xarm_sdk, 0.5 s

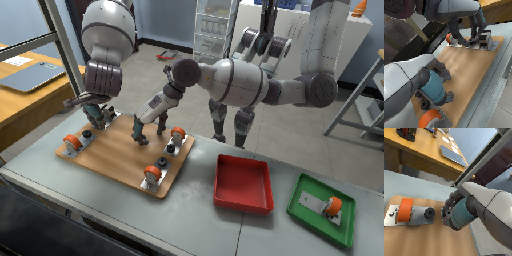R 825 -164 752, 0 0 -100, -14 -99 0, 17, tips 21 40 153, 34 78 155, 8 77 153. L 731 16 747, 0 -1 -100, -98 20 -1, 39, tips 21 -30 152, 33 -88 154, 9 -91 154. Base. Camera 1033 414 1253, -58 -43 -69, -65 76 7
right.set_servo_cartesian([824.7, -163.9, 751.7, -179.8, 0.1, -8.0])
right.set_gripper_position(121)
right.move_thumb(21.4, 40.0, 152.5)
right.move_index(34.3, 77.7, 154.6)
right.move_middle(8.5, 77.0, 153.4)
left.set_servo_cartesian([731.0, 16.5, 746.7, -179.6, -0.5, -101.7])
left.set_gripper_position(279)
left.move_thumb(21.3, -30.3, 151.8)
left.move_index(33.0, -88.2, 154.0)
left.move_middle(8.8, -91.4, 153.7)
base.move(0.0, 0.0, 0.0)

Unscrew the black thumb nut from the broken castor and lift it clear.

right.set_servo_cartesian([827.5, -165.0, 751.7, -179.6, -0.1, 28.2])
right.set_gripper_position(3)
right.move_thumb(24.5, 71.5, 140.0)
right.move_index(30.8, 59.2, 148.2)
right.move_middle(8.0, 64.0, 148.2)
left.set_servo_cartesian([730.2, 17.7, 736.1, -179.7, -0.1, -101.6])
left.set_gripper_position(331)
left.move_thumb(21.4, -24.8, 152.9)
left.move_index(33.2, -91.9, 154.8)
left.move_middle(8.8, -92.1, 153.9)
base.move(0.2, -0.2, 0.0)
